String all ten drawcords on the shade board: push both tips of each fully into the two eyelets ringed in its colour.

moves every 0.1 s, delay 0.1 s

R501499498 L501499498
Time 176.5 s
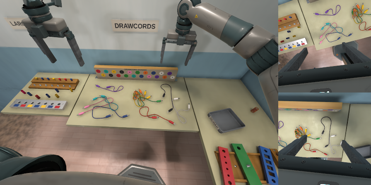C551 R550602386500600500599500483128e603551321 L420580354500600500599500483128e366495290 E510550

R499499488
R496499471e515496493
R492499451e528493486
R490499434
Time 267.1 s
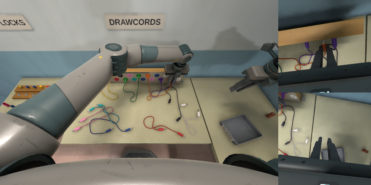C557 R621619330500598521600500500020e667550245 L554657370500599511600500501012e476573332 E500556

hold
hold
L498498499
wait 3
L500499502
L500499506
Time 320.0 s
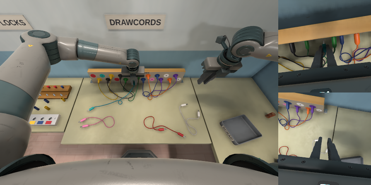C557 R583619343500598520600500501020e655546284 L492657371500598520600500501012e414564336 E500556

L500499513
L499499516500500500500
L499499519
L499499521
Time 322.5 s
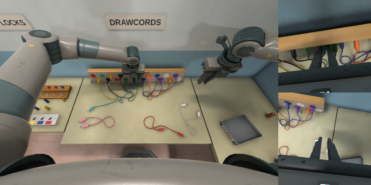C557 R583619343500598521600500501020e655546284 L492657374500598520600500500017e415564337 E500556

L499479488
L496466477500492500500
L490462464500479500500
L479468457500466500500
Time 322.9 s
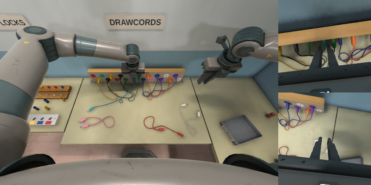C557 R583619342500598521600500501020e655546283 L491648368498598520600500508017e412559336 E500556

L465480457500458500500
L453492461500453500509e472500491
L445500465500452500500e466504488
L443504467500451500500e465507486
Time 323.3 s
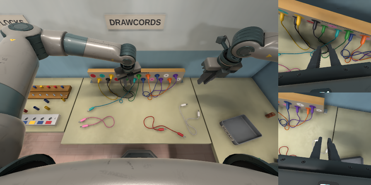C557 R583619343499598521600500501020e655546284 L479644356489598518584499555026e403557334 E500556

L442505468499451500500e461509483
L442506468499452501500
L442506468499452501500
L443507468500452501500
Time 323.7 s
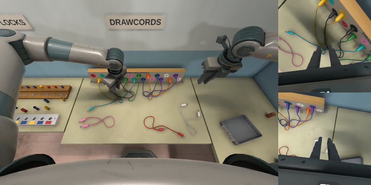C557 R584619343500598521600500501020e656546284 L460646345482598509543500590026e390560328 E500556

L443506469500452500500
L443507469500452500500
L443508469500452500500e454507464
L444513470500452501500e455506462
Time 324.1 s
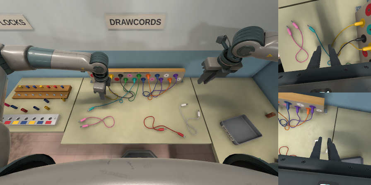C557 R584619343500598521600500501020e656546284 L442648335480598498489499599026e374563317 E500556

L448520471499453501500
L456526476499460501500
L469531483500472500500
L482527490500485500500
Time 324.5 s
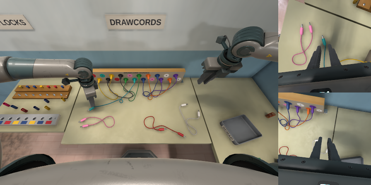C557 R584619343500598521600500501020e656546284 L427656328483598489445500583026e362567305 E500556

L492518495
hold
hold
hold
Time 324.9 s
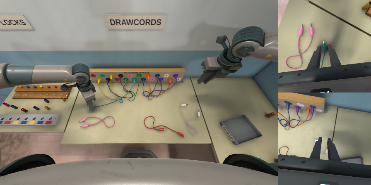C557 R584619343500598521600500501020e656546284 L425661326483598487441500580026e361569303 E500556

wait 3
L501499499
hold
L501499499
hold
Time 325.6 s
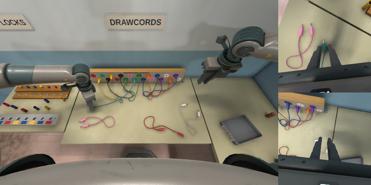C557 R584619343500598521600500501020e656546284 L425660326483598488441500581026e361569303 E500556

hold
L500509499500499500500
L500518498
L500520498
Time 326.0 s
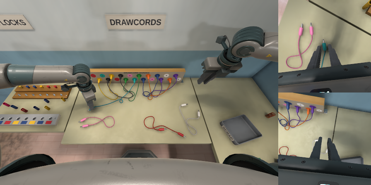C557 R584619343500598521600500501020e656546284 L425664326483598487440500580026e362571303 E500556

L500514498
hold
L500501499501500500474
hold
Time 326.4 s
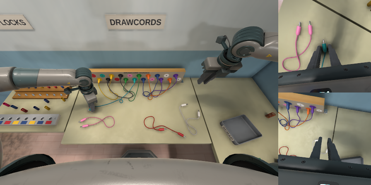C557 R584619343500598521600500501020e656546284 L425666326483598487440500580020e362573303 E500556

hold
hold
L500497499
L500487501500505500500
L501474503500511500500
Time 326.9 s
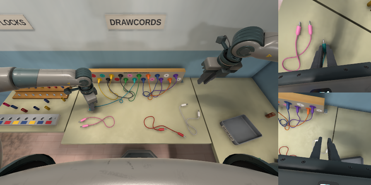C557 R584619343500598521600500501020e656546284 L425666326483598488440500580012e362572303 E500556

L502466506500524500500
L504465509500535500500e505478510
L505469513499544500500e507477512
L507472518499547500500e507477512
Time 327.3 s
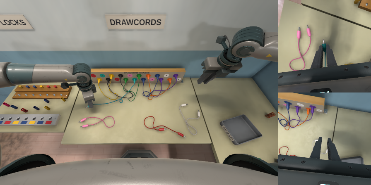C557 R584619343500598521600500501020e656546284 L426656329481598493465499594012e363566305 E500556

L508475522500548500500e508479511
L509479524500548500500
L509482526500548500500
L510485528500548500500
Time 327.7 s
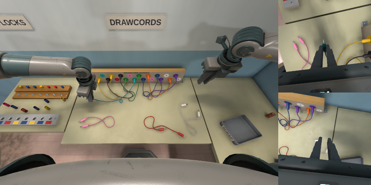C557 R584619343500598521600500501020e656546284 L429648336480598504518500598012e364559308 E500556

L511487529500548500500
L511489530501549500500
L511490530501549500500e503487503
L511491530501549500500
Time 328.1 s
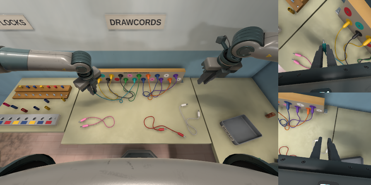C557 R584619343500598521600500501020e656546284 L432644346485598514567500574012e365555309 E500556

L510493531501548500500
L510496532500547500500
L508501534500543500500
L507506536500537500500
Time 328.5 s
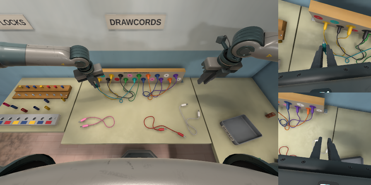C557 R584619343500598521600500501020e656546284 L436642356494598520596500528012e365552310 E500556

L505511535501525500500
L503513530
L501510519e510503509
L500505509
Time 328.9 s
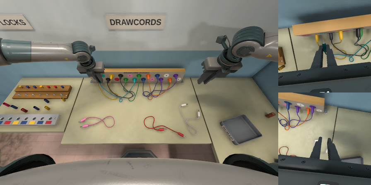C557 R584619343500598521600500501020e656546284 L437646368500598520600500501012e368554312 E500556

hold
hold
hold
hold
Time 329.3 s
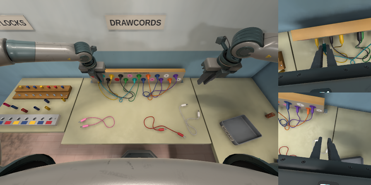C557 R584619343500598521600500501020e656547284 L437648369500598521600500501012e369554313 E500556

L500499503
L500499506499500500500
L500499509
L500499511
